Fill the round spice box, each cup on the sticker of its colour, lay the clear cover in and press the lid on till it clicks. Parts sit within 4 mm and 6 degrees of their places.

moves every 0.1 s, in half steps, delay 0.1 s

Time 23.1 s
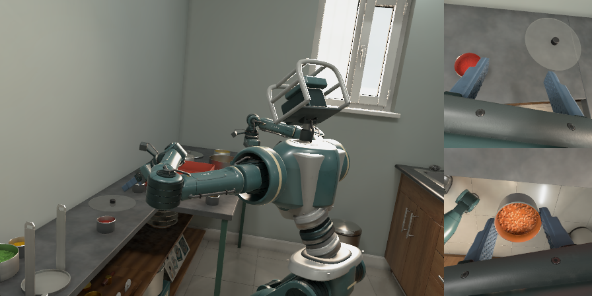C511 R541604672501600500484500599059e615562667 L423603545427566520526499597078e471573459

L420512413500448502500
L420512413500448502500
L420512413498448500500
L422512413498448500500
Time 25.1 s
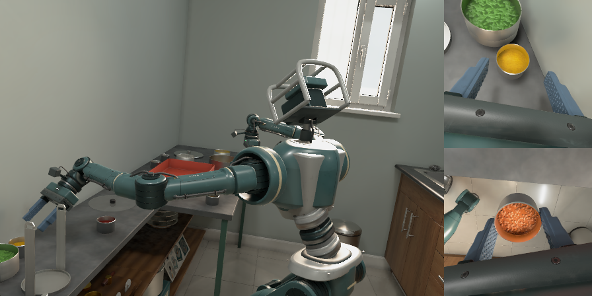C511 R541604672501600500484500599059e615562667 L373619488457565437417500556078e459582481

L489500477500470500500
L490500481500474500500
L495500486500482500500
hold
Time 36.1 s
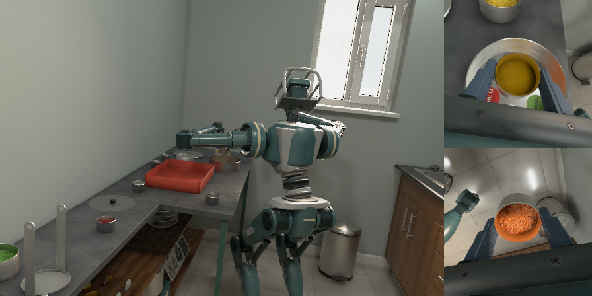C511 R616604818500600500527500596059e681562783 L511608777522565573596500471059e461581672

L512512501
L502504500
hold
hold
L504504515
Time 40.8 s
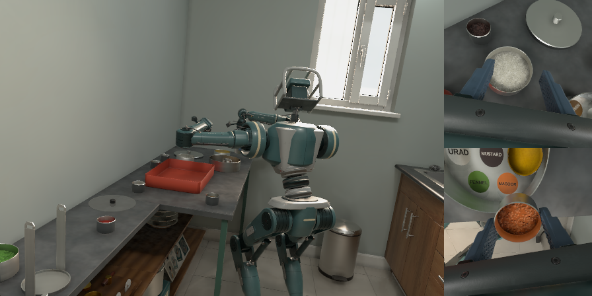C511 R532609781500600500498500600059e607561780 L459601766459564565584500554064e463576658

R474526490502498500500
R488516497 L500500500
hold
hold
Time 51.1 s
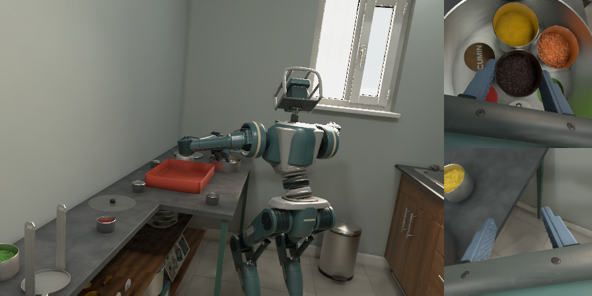C511 R580600811463564568588500548064e675566786 L514630777529581551586500450059e463591683

L500500500500500498510
L500500500500500498505
L500500500500500500500
hold
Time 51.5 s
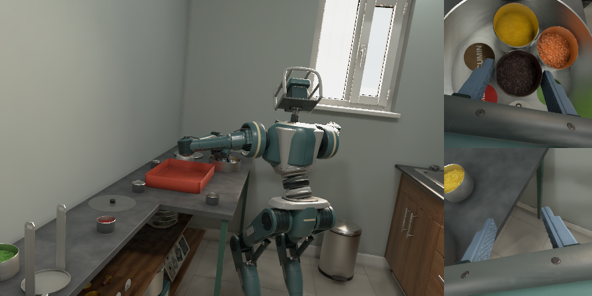C511 R580600811463564568588500548064e675566786 L514630777530581551586500450064e463591682

hold
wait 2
L500482500
L500464500
L500452500
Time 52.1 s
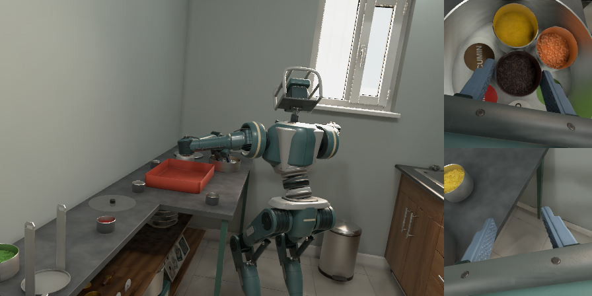C511 R580600811463564568588500548064e675566786 L514629777530581551586500449064e463591683

L496448499
L485446494497504503500e496476501
L469446491493508504504e494470499
L441460480488514507500
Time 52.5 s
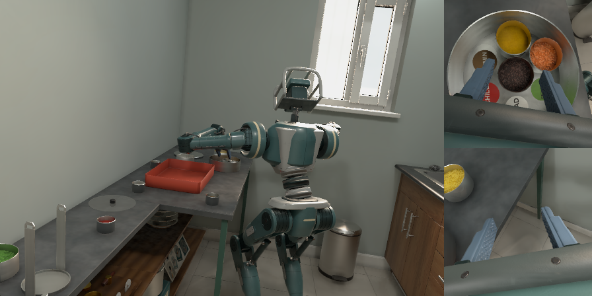C511 R580600811463564568588500548064e675566786 L513618776529581550586501449064e463587683

L417478470485520511507
L402488464485522513500
L400496463487520513510
L397502465487518511500
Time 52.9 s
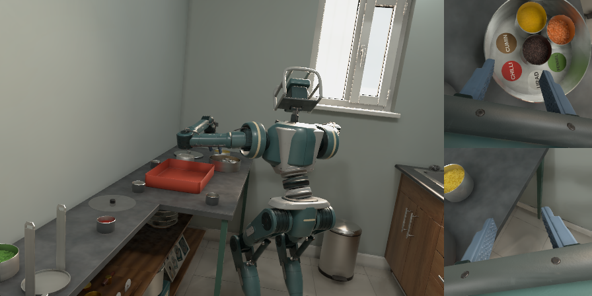C511 R580600811463564568588500548064e675566786 L494611769529589536577501436072e461581678

L399504465487516511503
L399502465487516511500
L398502463487518511500
L397502465488518514500
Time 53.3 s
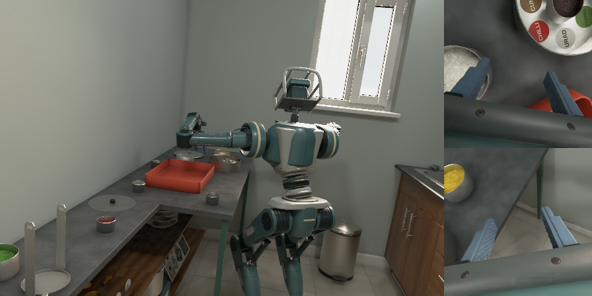C511 R580600811463564568588500548064e675566786 L475612763526593526570500428077e461580676

L397502465490518516500
L397502465490520516500
L395502464490520516500
L395502466489520518500
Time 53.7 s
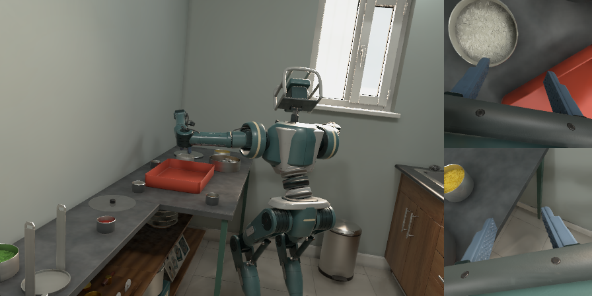C511 R580600811463564568588500548064e675566786 L450612754519597514557501418077e461579678

L397502467489520518500
L397506467489522520500
L399510467489522522500
L410518472489518518500
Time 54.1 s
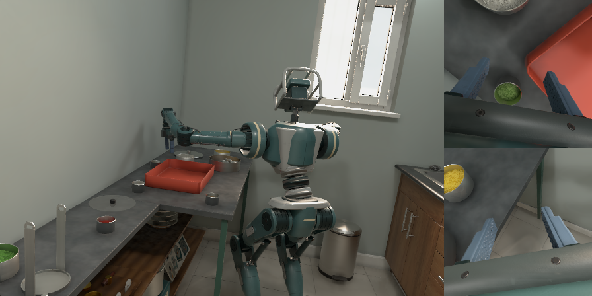C511 R580600811463564568588500548064e675566786 L431613747509599505546501411077e461578682

L429526479493512513500
L452532486
L475530494
L490520500500502502500
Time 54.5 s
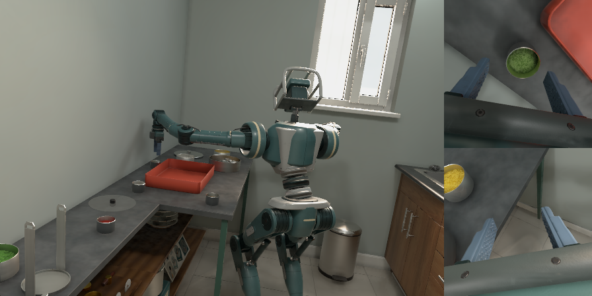C511 R580600811463564568588500548064e675566786 L415618742501600500538499407077e462577686

hold
hold
hold
hold
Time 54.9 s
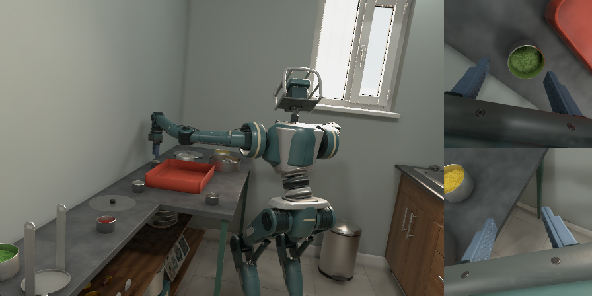C511 R580600811463564568588500548064e675566786 L414620742500600499537499407077e462578686

L504512493502500500500
L508524485
L506534483
L505540487
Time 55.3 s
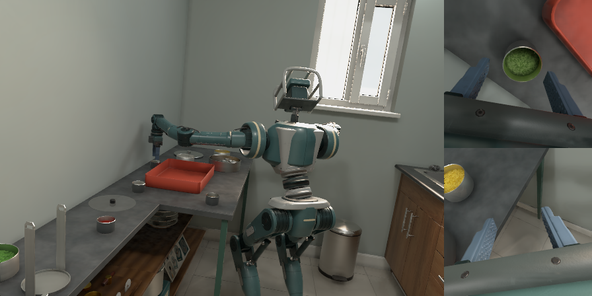C511 R580600811463564568588500548064e675566786 L415625740500600500537500407077e461580682

L503538495
L500530498500498500475
L500518500
hold
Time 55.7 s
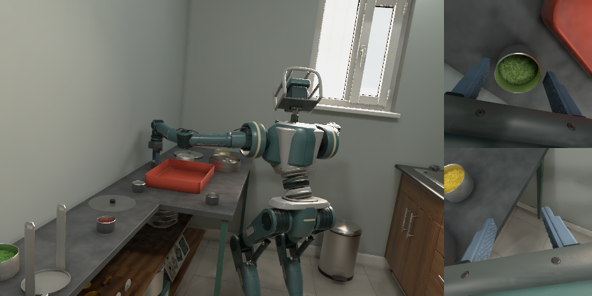C511 R580600811463564568588500548064e675566786 L415631739500600500537500407071e461581680

hold
hold
hold
L500500500500500500492
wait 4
L502500500
hold
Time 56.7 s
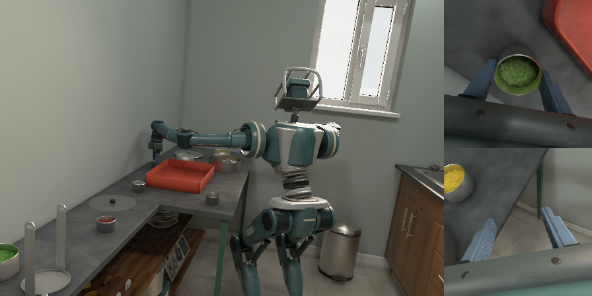C511 R580600811463564568588500548064e675566786 L415631739500600500537500407059e461582680

hold
hold
L500480500
L500458500
L500434500500488500500e500474502
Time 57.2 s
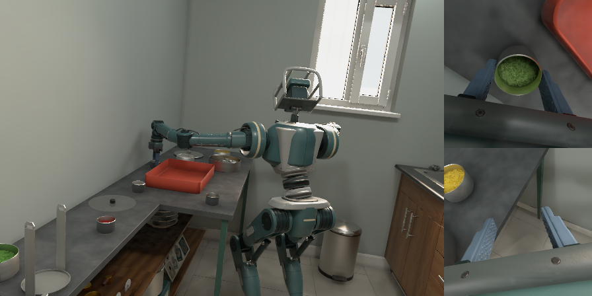C511 R580600811463564568588500548064e675566786 L415630739500600500537500407059e461581680

L504420501500476500500
L521412505500464500500
L546416513500456500500
L576444518500456500500
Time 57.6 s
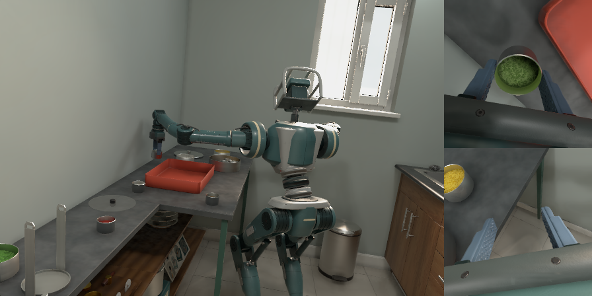C511 R580600811463564568588500548064e675566786 L417614739500600500552500415059e461576681

L597476524500460500500
L607496524498462500500
L609500526500462498500
L611502527500462498500
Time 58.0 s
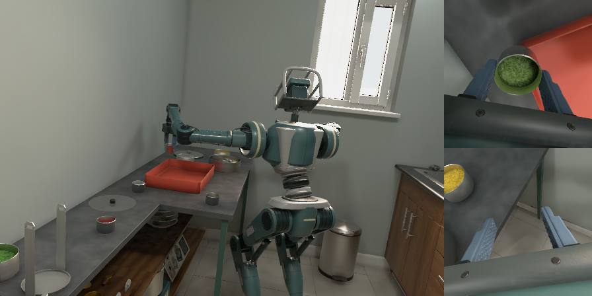C511 R580600811463564568588500548064e675566786 L439606745499600500578501437059e461576677

L609502524500462498500
L611502525500462498500
L609500526500462498500
L611500527499460498500
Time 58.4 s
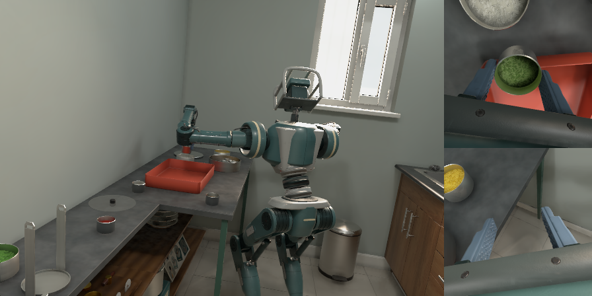C511 R580600811463564568588500548064e675566786 L460606749499600500591501458059e461577678

L609500526499456498500e504494544
L607502526500452498500e504486542
L609500526500448500500e507484549
L609500526500448500500e510480560
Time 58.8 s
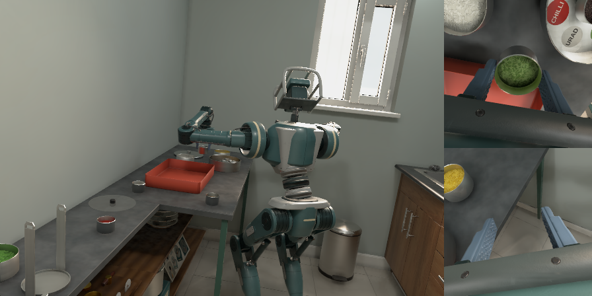C511 R580600811463564568588500548064e675566786 L486607755500600500600500494059e463575691

L607498526500450500500e515478565
Re498498500 L609500524500450498500e520476569
L607500524500448498500e528478573
L595508523500452500500
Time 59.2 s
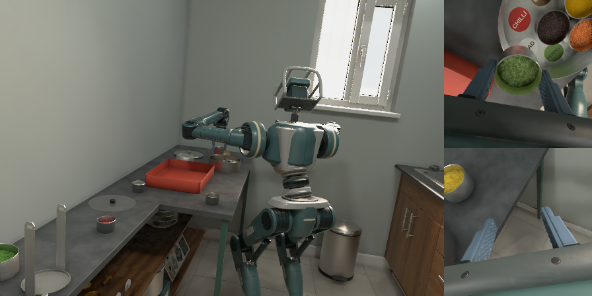C511 R580600811463564568588500548064e675565786 L507606760500600500597500526059e466572701

L580516519500458500500
L551524512500474500500
L525530506500490500500
L510520502
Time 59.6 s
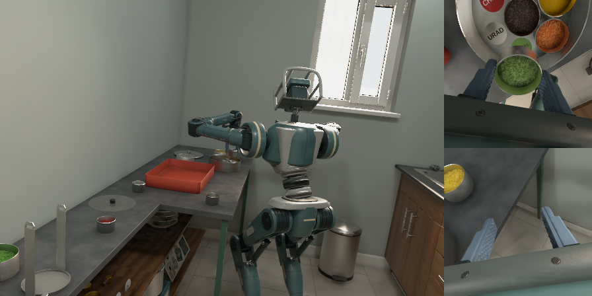C511 R581600811463564568588500548064e675566786 L524610764499600500585500552059e471571714

hold
hold
hold
L500500500
L500508500
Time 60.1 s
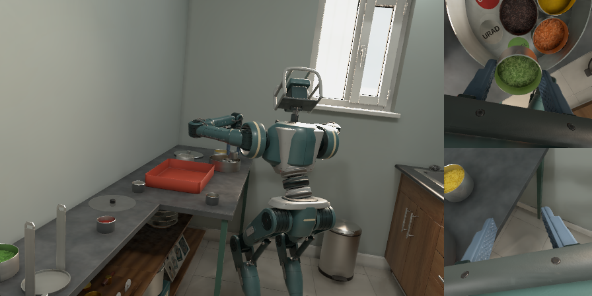C511 R580600811463564568588500548064e675566786 L525612764500600500585500553059e472572714

L500524502
L498538501
L500544500
L500546500
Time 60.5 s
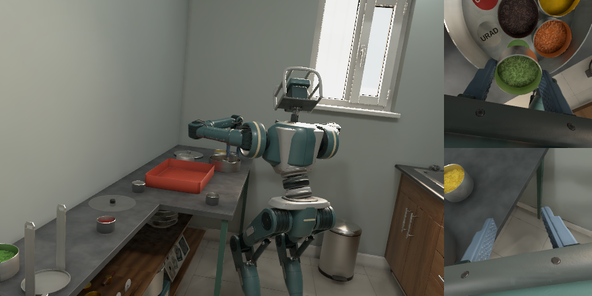C511 R580600811463564568588500548064e675566786 L525617765500600500585500553059e472575714

L500546500
L500540500
L502532500
L502522500
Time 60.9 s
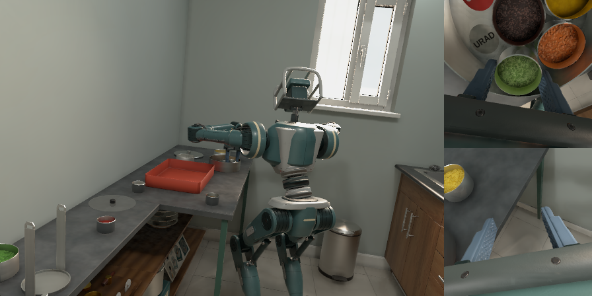C511 R580600811463564568588500548064e675566786 L525627765500600500585500553059e471579713

L500518500
L500514498500500498500
hold
L500500500
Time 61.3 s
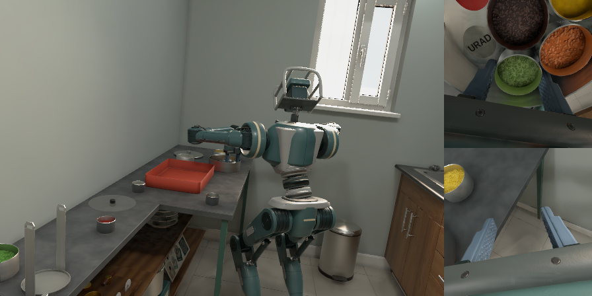C511 R580600811463564568588500548064e675566786 L525631765500600500585500553059e471581713

hold
hold
L500500500500500500510
L500500500500500500505
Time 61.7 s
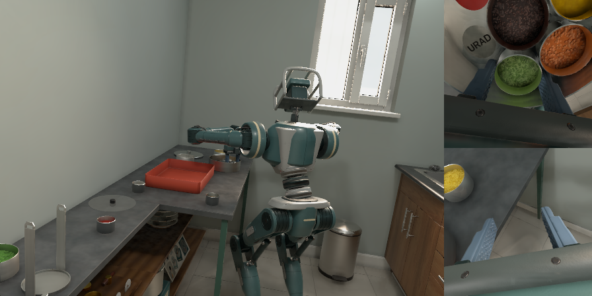C511 R580600811463564568588500548064e675566786 L525631765500600500585500553059e471581713

hold
hold
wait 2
L500482500
L500464500
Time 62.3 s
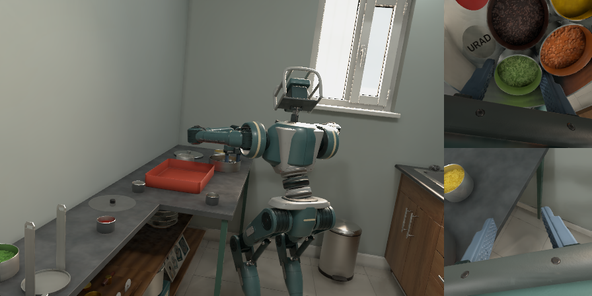C511 R580600811463564568588500548064e675566786 L525630765500600500585500553064e471581713

L500452502
L498446501501500502500
L485444503507500506500
L468446505514502510507
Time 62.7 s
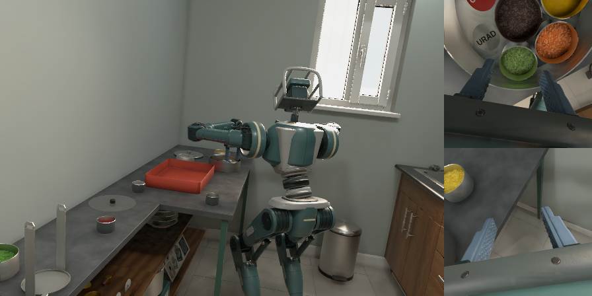C511 R580600811463564568588500548064e675566786 L525620765499600501585500553064e471577713

L440452510527502517500
L417460513538504524514
L402468513541504524500
L393470515541504524500
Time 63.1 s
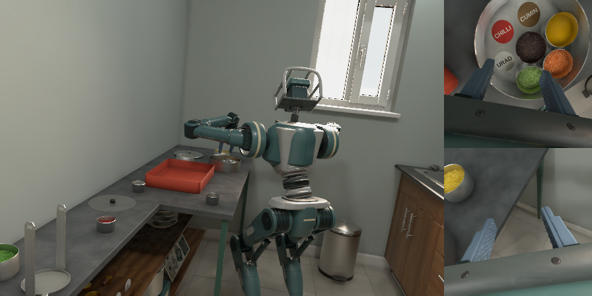C511 R580600811463564568588500548064e675566786 L510610767486596523586500551068e467572705

L393474515543504525500e477496400
L395474516547504528500
L402476513543504525500
L415478510538504522500
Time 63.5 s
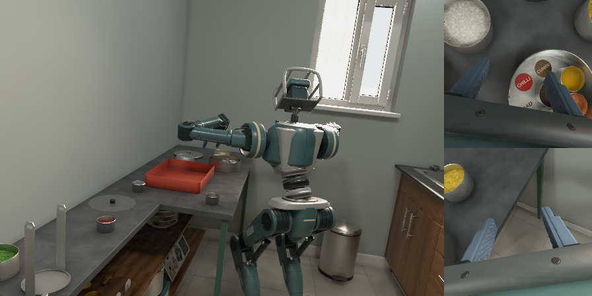C511 R580600811463564567588500548064e675566786 L485603771469577556587500548078e461573678

L437482507529502517500
L458488504520502511500
L479494503511500505500
hold
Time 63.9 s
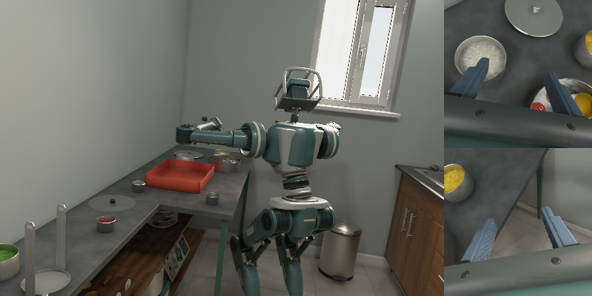C511 R580600811463564568588500548064e675566786 L475601772464564568588500547078e461574669

hold
L500500500 B499501501
B495503504
B486508511
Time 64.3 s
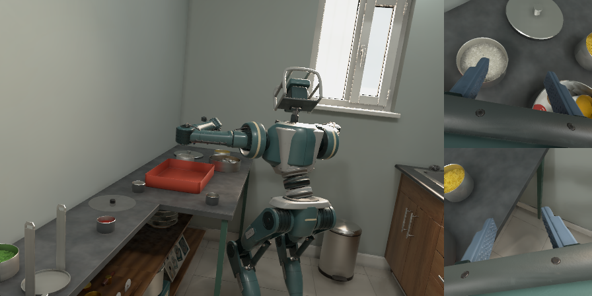C511 R580601810463564567588500548064e675566786 L475601771463563568588500548078e461574668

B476513520
B467519529
B459523536
B452527541
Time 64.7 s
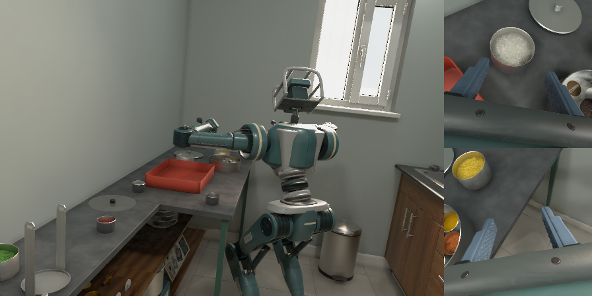C511 R567601793457564564583500555064e664566776 L465601745458564564584500555078e460574641

B447529544
B443531547
B441532550
B441532550
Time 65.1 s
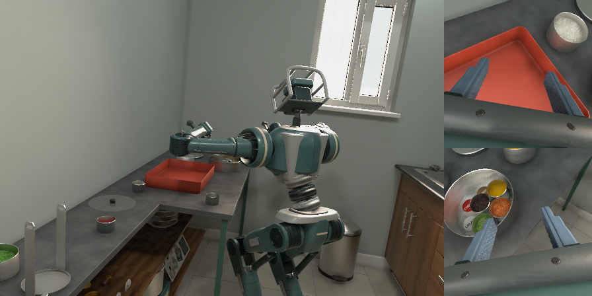C511 R549600761449564558575500566064e647566757 L455601699449563558575500566078e464574595

B444530548
B448528544
B453526540
B460522535
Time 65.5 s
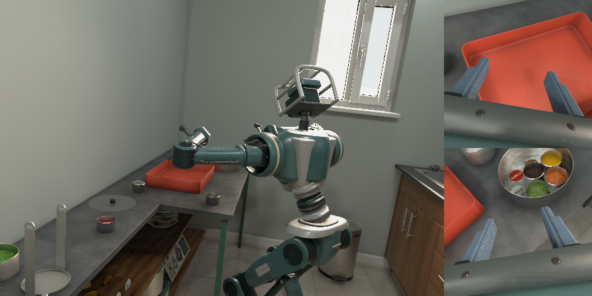C511 R537600731442564551566500575064e636566742 L451600658442563552567500575078e472574561

B468518528
B478513519
B487508511
hold
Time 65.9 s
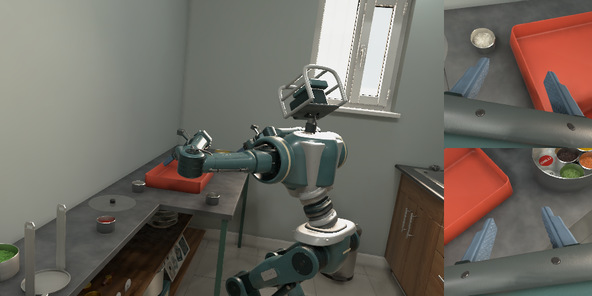C511 R531600711438564546560500580064e628566728 L451600632439563547561500580078e481574532

B500501501
B500501501
B499503503
B498505504
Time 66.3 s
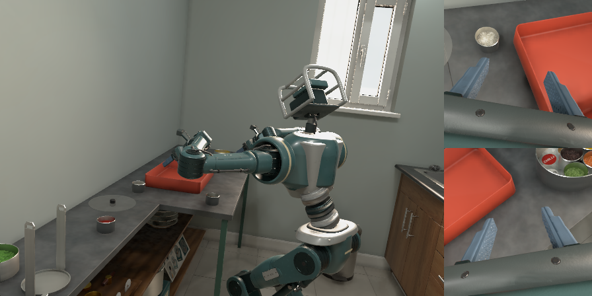C511 R531600711438564546560500580064e627566728 L451601632438564547560500580078e481574532

B497506504
B496507505
B496508506
B496509507
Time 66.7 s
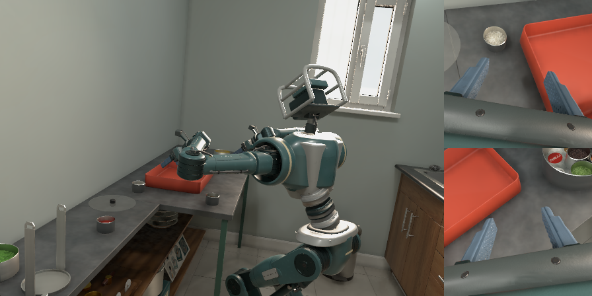C511 R528600707438564545559500581064e625566726 L449600627438563546559500581078e481574528

B496509507
B496509507
B496509507
B496509507
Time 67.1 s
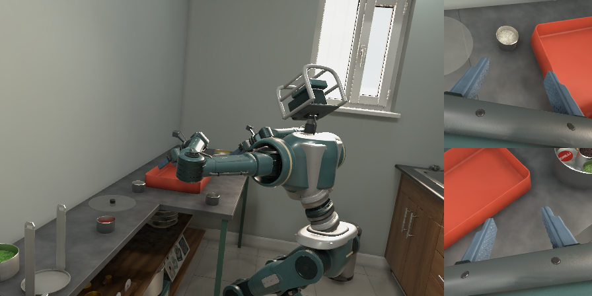C511 R524600702437564544557500582064e621566722 L447600620437563544557500582078e481574522

B495510508
B496510508
B496509507
B496508506
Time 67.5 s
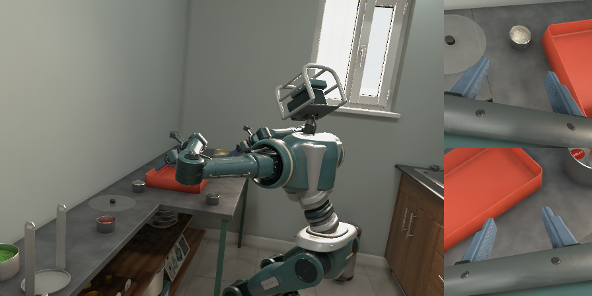C511 R520600695436564542555500584064e615566718 L445601611436563543555500583078e481574513

B496507506
B497507505
B498506504
B498505504
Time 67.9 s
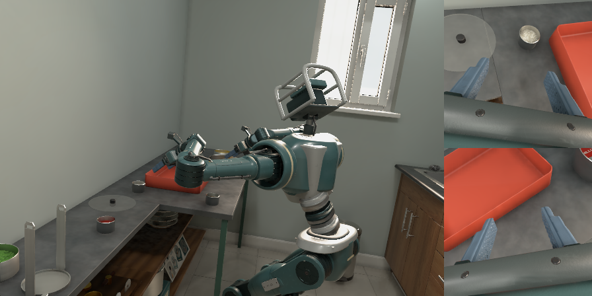C511 R518600691435564541554500584064e613566715 L444601606435563542554500584078e482574509

B498503503
hold
B500501501
hold
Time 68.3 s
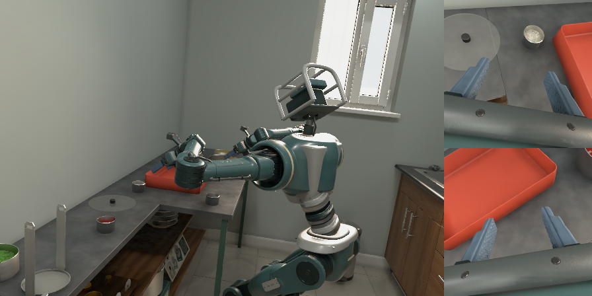C511 R517600689435564541553500585064e611566714 L444600604435563542554500584078e482574507

hold
hold
hold
hold
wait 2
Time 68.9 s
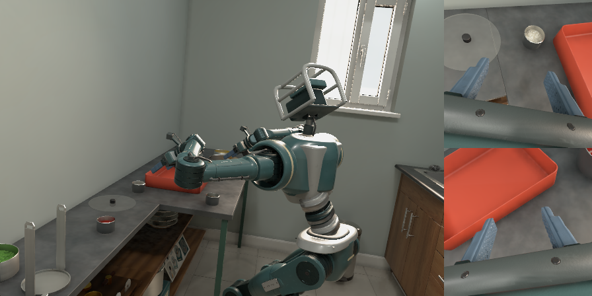C511 R516600689435564541553500585064e611566714 L443601604435563541553500585078e482574506

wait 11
L492504484497506495500
L482508463492512490500
L472510438485518484500
L464514421480524481500
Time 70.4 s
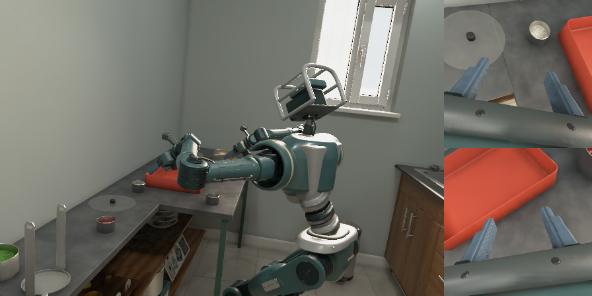C511 R516600689435564541553500585064e611566714 L441602598441568542559501581078e484574503

L458516410477528478500
L457518405477530476500
L458518403478530474500
L458518403475530475500
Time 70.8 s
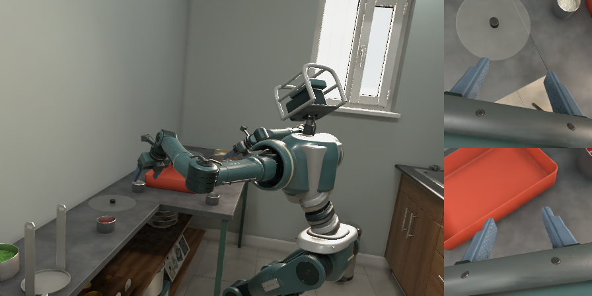C511 R516600689435564541553500585064e611566714 L432605579462584540574502567078e491573495

L456516401472532479500
L456516401471532483500
L455516398468532486500
L455516398466532488500
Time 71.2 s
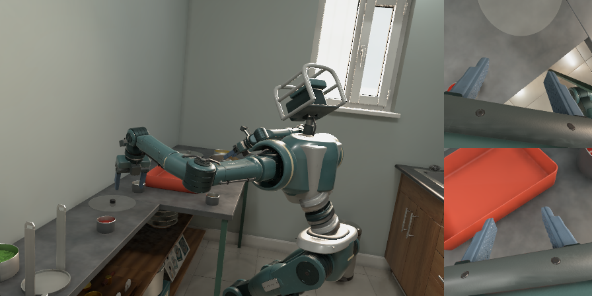C511 R516600689435564541553500585064e611566714 L422609557484595528588501548078e490573497

L455518398464534487500
Re500502500 L457522405464532487500e464494547
L464528421470526489500
L470530437481516493500
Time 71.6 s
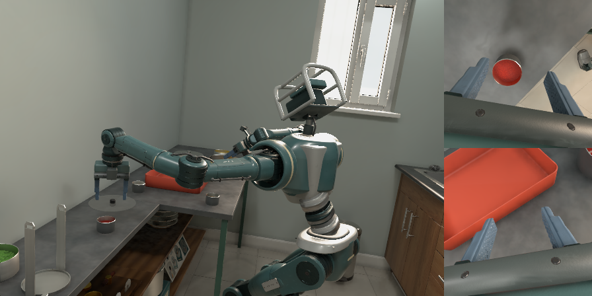C511 R516600689435564541553500585064e611566714 L412614535499600505597500524078e482573507

L479534460490508498500
L487532478
L494522492498500501500
L499508498
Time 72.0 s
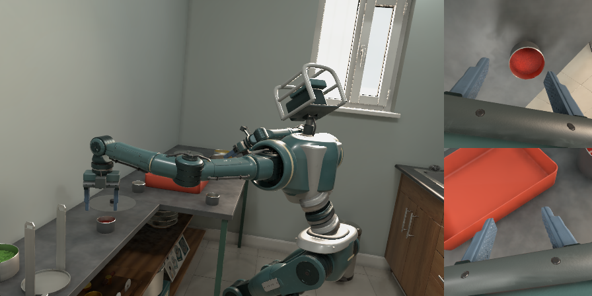C511 R516600689435564541553500585064e611566714 L409620529501600501598499521078e480573509

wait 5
L500500502
hold
hold
hold
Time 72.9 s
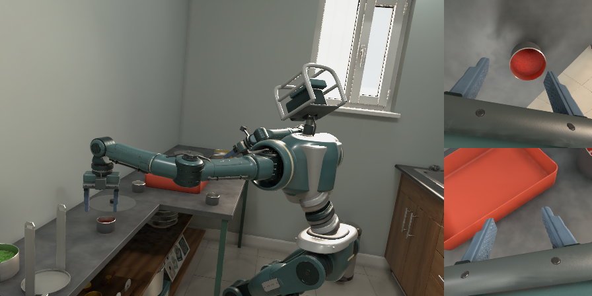C511 R516600689435564541553500585064e611566714 L409620529500600500598500521078e480574509

L510510500
L520524501
L523536499
L518542500500500500497
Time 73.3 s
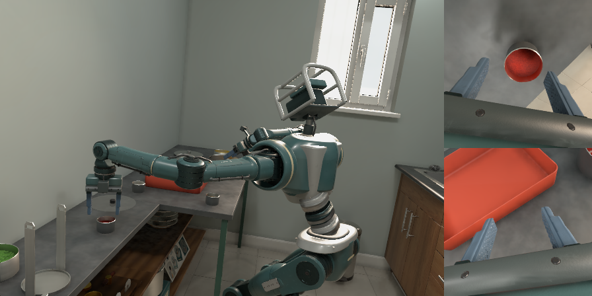C511 R516600689435564541553500585064e611566714 L412624529500600500598500521078e482574506

L510540500
L504532499500500500474
L500518500
L500508500
